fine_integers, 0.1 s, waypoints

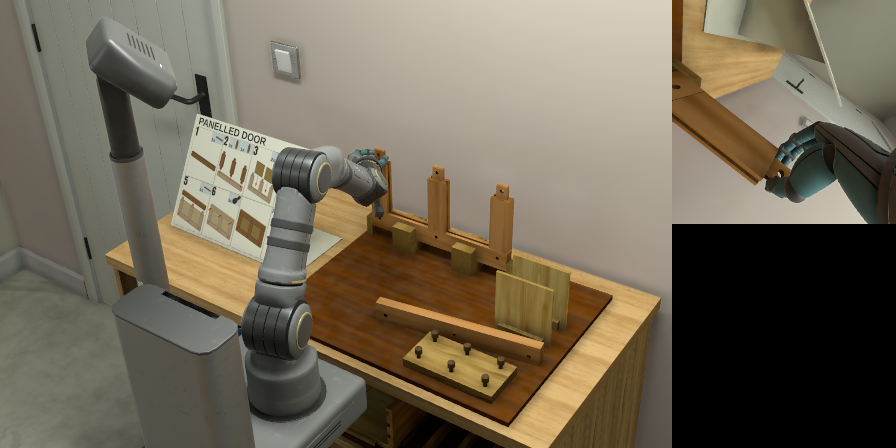R 640 195 224, 98 0 -20, 0 100 2, 20, tips 10 20 104, 19 53 105, 6 53 105. Base. Camera -887 -927 1269, 65 53 -54, 60 -80 -6
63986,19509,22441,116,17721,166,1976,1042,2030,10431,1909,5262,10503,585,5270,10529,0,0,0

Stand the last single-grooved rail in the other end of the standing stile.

63998,19427,22430,176,17738,238,2412,1029,1789,10422,1901,5558,10523,588,5531,10560,1,-4,-3
